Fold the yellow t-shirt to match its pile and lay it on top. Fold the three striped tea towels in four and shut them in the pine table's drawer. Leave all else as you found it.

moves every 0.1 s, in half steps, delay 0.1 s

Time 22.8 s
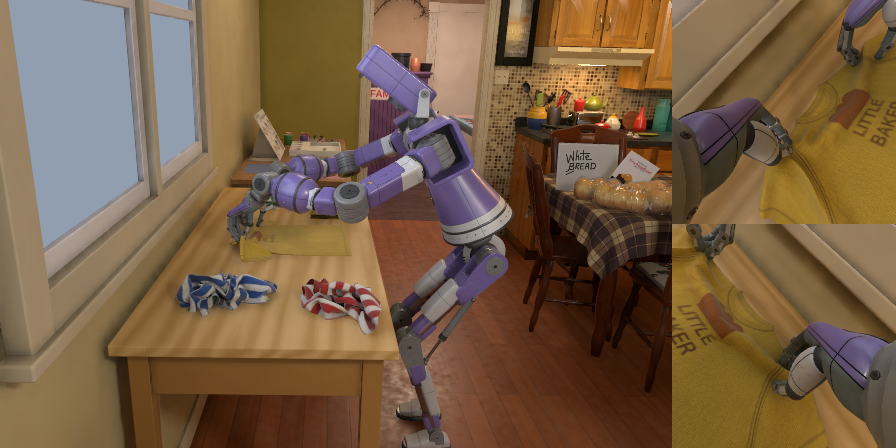C518 R427662748495600498410494456026t515528624i521569626m504570625r487567622e514613799 L428653685501600500591499459000t518454622i522441626m505448623r488449622e514609639

Ri500492498m500496499r500497500
R500506500t501510497i500494498m500496499
Rt501506498i500495499m500496499r500497500
R502506500
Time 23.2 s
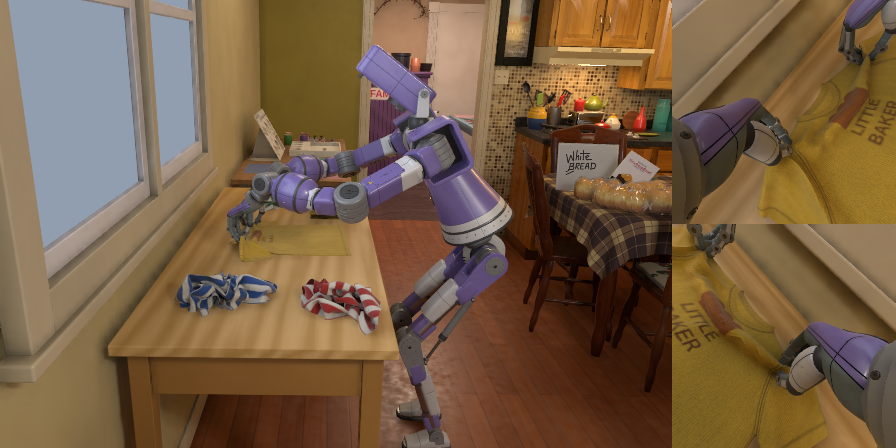C518 R427663749495600498410495456005t516542620i521560623m504565623r487563622e514614799 L428653685501600500591499459000t518454622i522441626m505448623r488449622e514609639

Rt500503499m500498500r500498500
Rt500504499i500496499m500498500r500498500
R500508500
Rm500498500r500498500
R502508502
Rt500502500i500498500m500499501
Rt500503500i499497500
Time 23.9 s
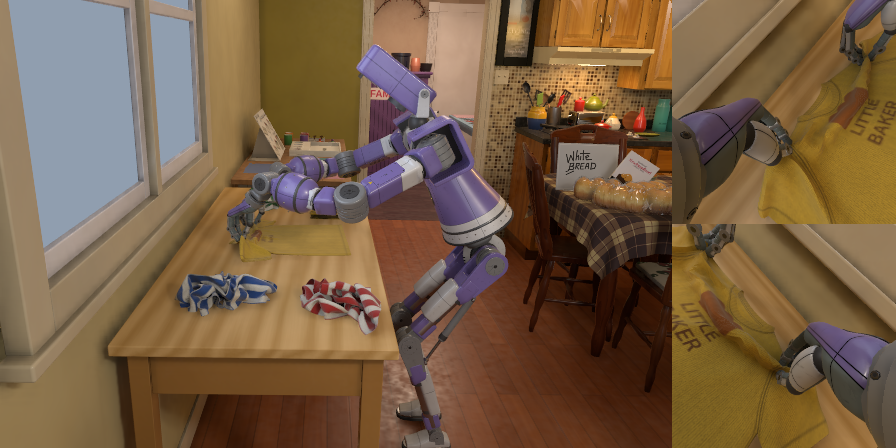C518 R427663748494600498410494456003t516542621i521559624m504561624r487559622e514614799 L428653685501600500591499459000t518454622i522441626m505448623r488449622e514609639

Rt500505499i499495499m500498500r500499500
Rt500506498i499494499m500497500r500498500
Rt500507497
Ri500493498r500498500
Rt501508497m500498499
hold
R502508502
hold
hold
Rr500499500
hold
Rm501498500
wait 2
Ri500493498
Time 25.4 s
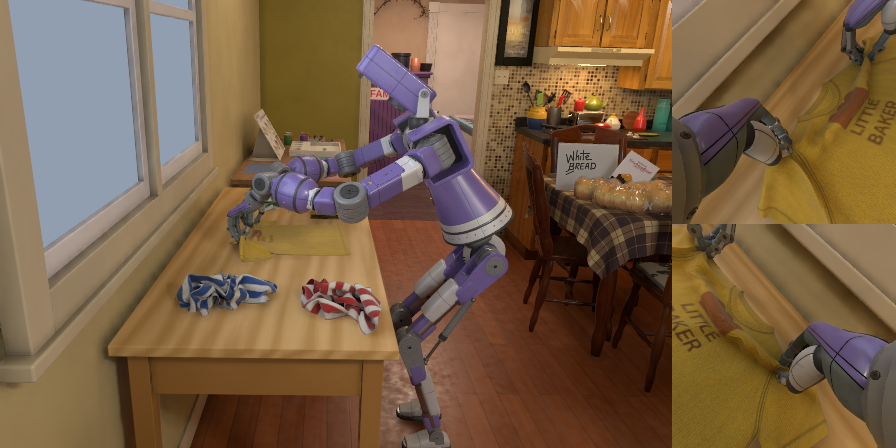C518 R427663749494600498410494456001t517542622i521558625m505559624r487556622e514614799 L428653685501600500591499459000t518454622i522441626m505448623r488449622e514609639

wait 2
R502492502t500509497 L500494502500500502500
R502474502 L500486502500500504500
R500446502502500498500i499492497m500498499 L500474502500500506500
R498426504m500497499r500499500 L500466502500500506500
R498412504502500502500 L502456504500500508500
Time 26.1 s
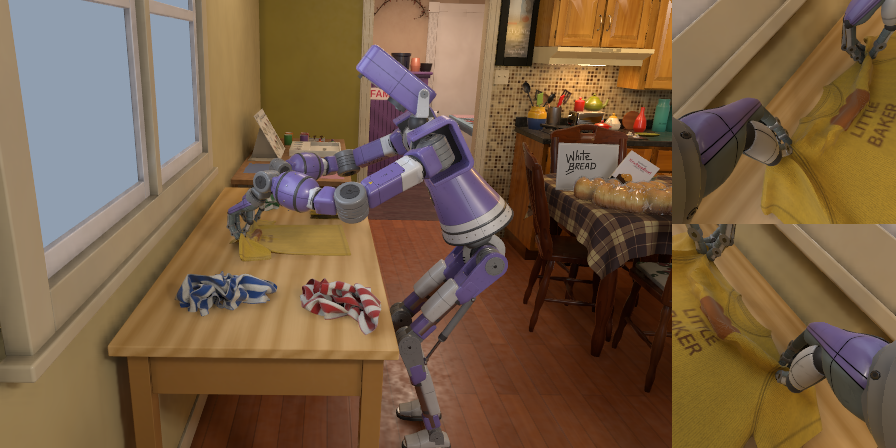C518 R427656749496600499410495456001t517543622i521558625m505559624r487556622e513610801 L428649685498600500591502459000t518454622i522441626m505448623r488449622e515608637

R500418502502500504500 L502452502500500508500
R500418500502500510500i500491497 L502444500500500512500
R500418500502500514500 L500436500500500518500
R500416500500500518500e502472522 L500426500500500520500e504478476
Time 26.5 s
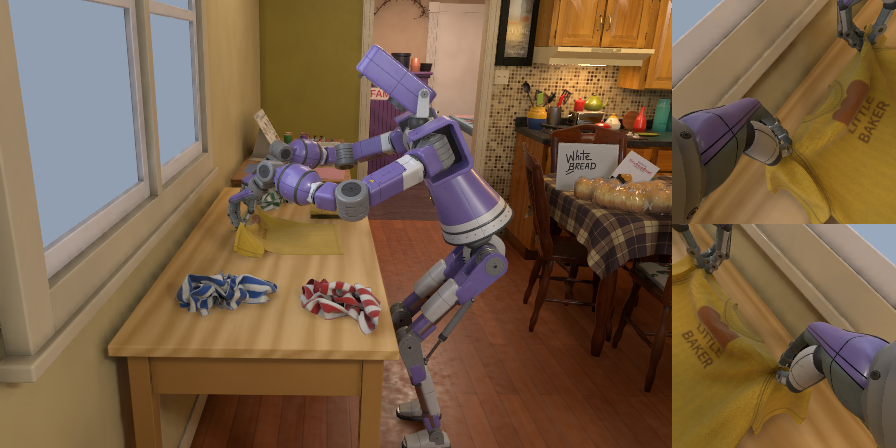C518 R426638749490600500410491456000t517543622i521558625m505558624r487555622e512605804 L428639685490600500591509459000t518454622i522441626m505448623r488449622e515606634

R500418498500500520500t500510496 L500420500500500520500
R500422500500500520500 L500418500500500518500
R500426500500500518500 L500418502500500518500
R498426500500500516500 L500418502500500518500
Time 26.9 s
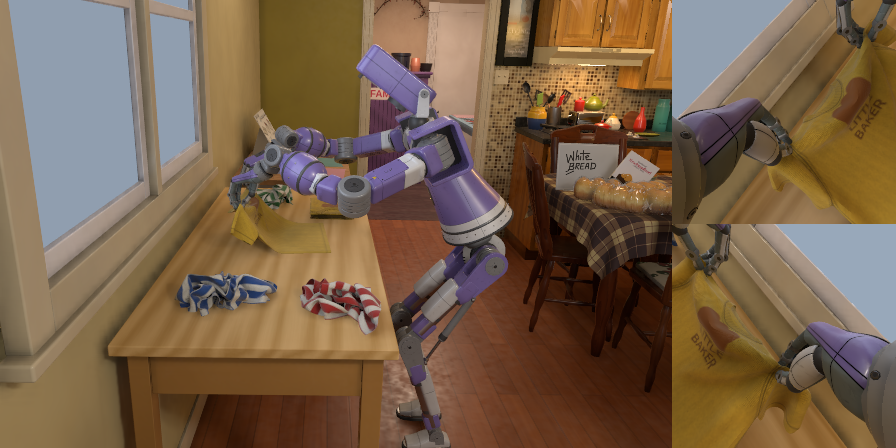C518 R426622749477597500413479456000t517543622i521558625m505558624r487555622e513600807 L427622685476597500589521459000t518454622i522441626m505448623r488449622e516601630

R496426500500500516500 L498420500500500518500
R496426500500500518500 L498420500500500518500
R496424500500500520500 L496420500500500520500
R496422500500500524500e500474510 L496418500500500522500
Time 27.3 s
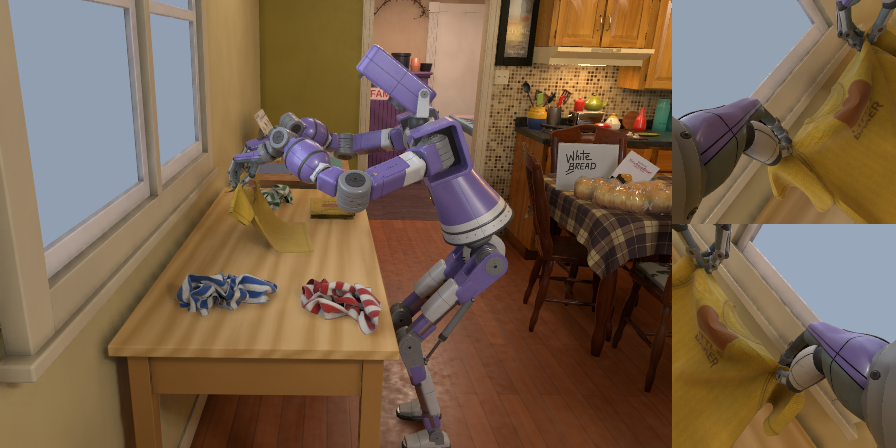C518 R425606749465594500416468456000t517543622i521558625m505558624r487555622e512596808 L426605686464593499585533459000t518454622i522441626m505448623r488449622e515597629

R494422500500500524500e500476508 L494422500498500524500
R490420500500500526500 L492420500498500526500
R488420500500500526500 L488422500500502526500
R486420500500500526500 L486420502500502526500e496478498
